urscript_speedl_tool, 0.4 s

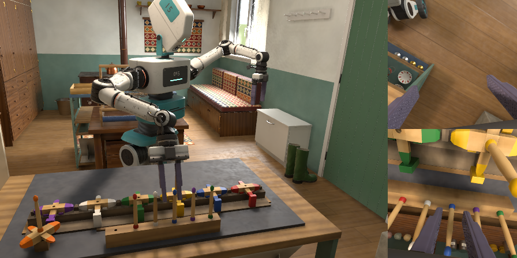R -53 504 831, 13 87 -48, 97 0 26, 38. L 396 371 1726, 0 100 0, 58 0 81, 128. Base. Camera 630, 1 31 95, 100 -3 0

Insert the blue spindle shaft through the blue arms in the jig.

speedl(in_tool([-0.015, -0.001, 0.013, 0.00, 0.00, 0.00]), a=5) # right
rq_move(180) # right
speedl(in_tool([0.000, 0.000, 0.000, 0.00, 0.00, 0.00]), a=5) # left
rq_move(0) # left
set_base([0.000, 0.000, 0.000])
